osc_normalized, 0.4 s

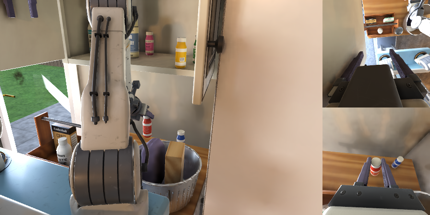R 799 -15 1190, 82 1 -58, 1 -100 0, 29. L 533 255 1575, 0 0 -100, 0 -100 0, 80. Camera 14 -384 1574, 86 34 -37, 37 -93 1

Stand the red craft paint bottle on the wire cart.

[0.220, -0.013, -0.365, 0.000, 0.000, 0.000, 0.52, 0.000, 0.000, 0.000, 0.000, 0.000, 0.000, -1.00]
